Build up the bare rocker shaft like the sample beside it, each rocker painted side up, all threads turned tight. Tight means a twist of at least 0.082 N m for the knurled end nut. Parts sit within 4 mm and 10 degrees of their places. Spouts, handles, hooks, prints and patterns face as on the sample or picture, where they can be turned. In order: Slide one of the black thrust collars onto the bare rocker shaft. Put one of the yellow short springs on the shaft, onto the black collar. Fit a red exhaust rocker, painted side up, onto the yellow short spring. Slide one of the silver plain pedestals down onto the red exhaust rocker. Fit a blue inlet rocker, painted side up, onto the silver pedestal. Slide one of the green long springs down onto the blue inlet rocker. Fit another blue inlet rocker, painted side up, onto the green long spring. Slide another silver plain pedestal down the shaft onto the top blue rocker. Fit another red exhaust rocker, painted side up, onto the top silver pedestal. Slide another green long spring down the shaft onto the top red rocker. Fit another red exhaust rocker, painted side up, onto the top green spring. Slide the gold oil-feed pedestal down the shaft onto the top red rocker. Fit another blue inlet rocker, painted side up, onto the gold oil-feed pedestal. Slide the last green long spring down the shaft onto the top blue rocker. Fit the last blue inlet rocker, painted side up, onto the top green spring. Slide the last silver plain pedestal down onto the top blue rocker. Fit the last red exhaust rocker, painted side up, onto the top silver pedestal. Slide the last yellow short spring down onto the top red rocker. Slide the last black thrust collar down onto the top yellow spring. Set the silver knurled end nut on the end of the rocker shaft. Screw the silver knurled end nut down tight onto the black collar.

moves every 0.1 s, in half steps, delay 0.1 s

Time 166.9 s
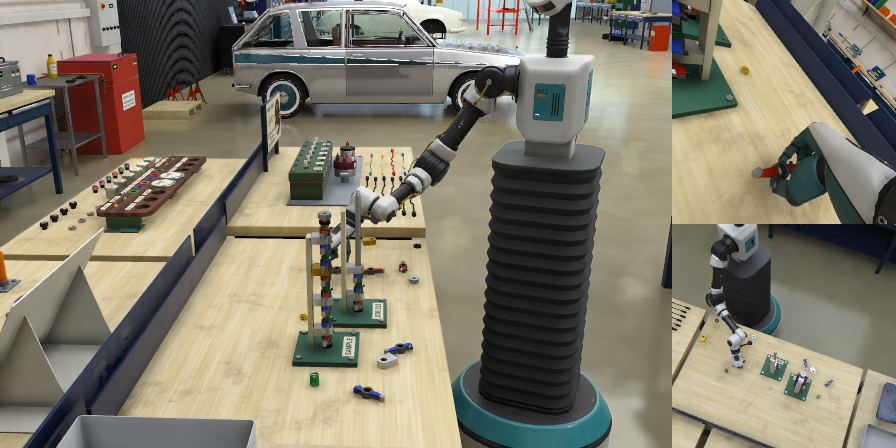C519 R501702734500600500411500454011t516526624i515561626m507545563r490543556l478541551e580640802

R502526500
R502520498
R502512498
R502504500
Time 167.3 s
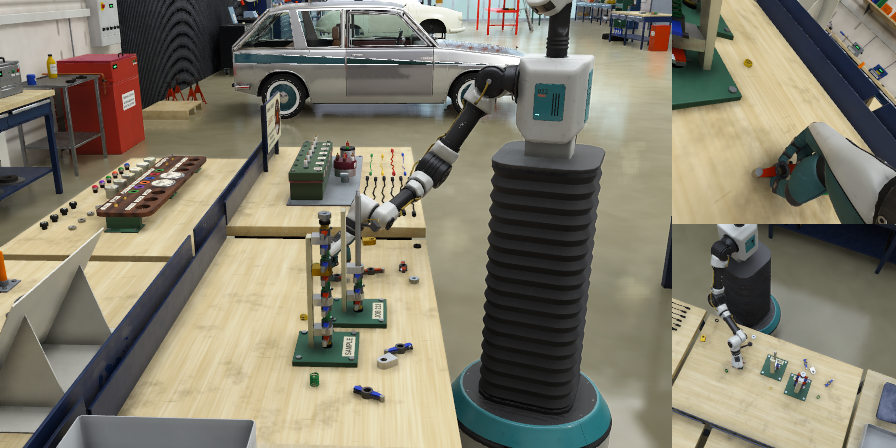C519 R501707734500600500411500454011t516526624i515561626m507545563r490543556l478541551e581641799

hold
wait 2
Rt500509498i501491497
Rt500503499i500497499
Rt500499500i500501500
